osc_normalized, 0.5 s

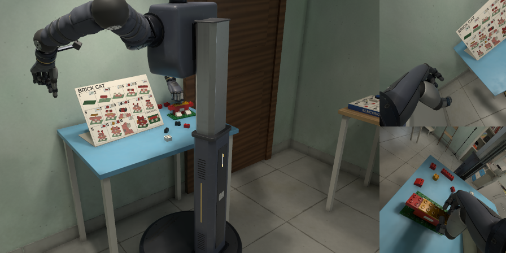R 353 -394 75, 0 0 -100, -90 44 0, 9, tips 17 30 106, 18 64 108, 7 44 74, -10 40 66, -22 39 60. L 291 449 373, 0 0 -100, -94 34 0, 31, tips 15 -15 124, 15 -78 125, 6 -43 74, -10 -40 66, -21 -40 59. Base. Camera -778 1125 722, 52 -76 -39, -82 -57 -1

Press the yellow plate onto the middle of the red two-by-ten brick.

[0.000, 0.001, -0.118, 0.000, 0.000, 0.000, 0.80, 0.000, 0.000, 0.000, 0.000, 0.000, 0.000, 0.000, 0.000, 0.000, 0.000, 0.000, 0.000, 0.000, 0.000, 0.000, 0.000, 0.000, 0.000, 0.000, 0.000, 0.000, 0.36, 0.000, 0.000, 0.000, 0.000, 0.000, 0.000, 0.000, 0.000, 0.000, 0.000, 0.000, 0.000, 0.000, 0.000, 0.000, 0.000, 0.000, 0.000]
